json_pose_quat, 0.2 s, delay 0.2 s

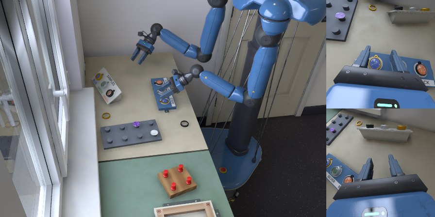R 493 -355 119, 72 34 -60, 42 -91 0, 45. L 455 -66 75, 79 -21 -58, -25 -97 0, 57. Base. Camera 1112 1255 1238, -34 -67 -65, -91 42 4
{"right": {"position": [0.493, -0.355, 0.119], "rotation": [0.097, -0.873, -0.194, -0.436], "gripper": 0.045}, "left": {"position": [0.455, -0.066, 0.075], "rotation": [0.060, 0.882, -0.112, 0.454], "gripper": 0.057}, "base": [0.000, 0.000, 0.000]}

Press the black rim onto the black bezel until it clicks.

{"right": {"position": [0.493, -0.355, 0.118]}, "left": {"position": [0.465, 0.032, 0.064], "rotation": [-0.065, 0.886, 0.129, 0.442]}}
